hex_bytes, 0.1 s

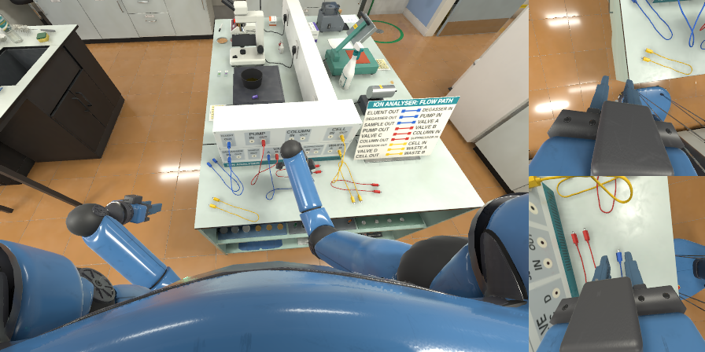R 199 753 432, 47 88 3, 6 0 -100, 28. L -384 643 251, 11 87 48, 98 0 -22, 30. Base. Camera 1670, 0 87 50, 100 0 0

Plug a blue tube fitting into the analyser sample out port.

7E880082E800800800B26800800800800800800AF9800800800
